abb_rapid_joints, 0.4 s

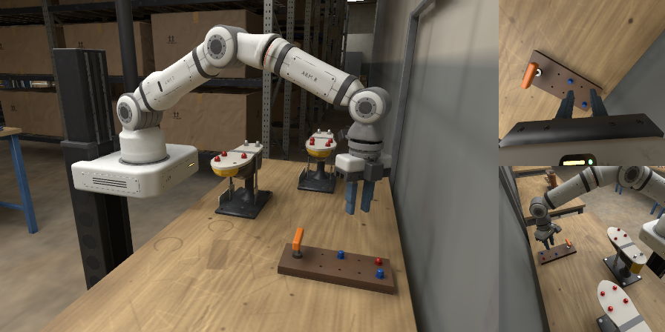R joints 16 57 57 0 66 38, 743 -190 137, -1 0 -100, 80 60 -1, 29. Torso joints 524. Camera 717 -894 442, -29 91 -30, 95 31 0
MoveAbsJ [15.5,57.5,56.6,0.0,66.4,37.5], vmax, fine, tool0;
g_MoveTo 29.0;
Set_torso [524.1];

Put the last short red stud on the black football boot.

MoveAbsJ [16.3,73.8,28.9,0.1,77.2,15.8], vmax, fine, tool0;
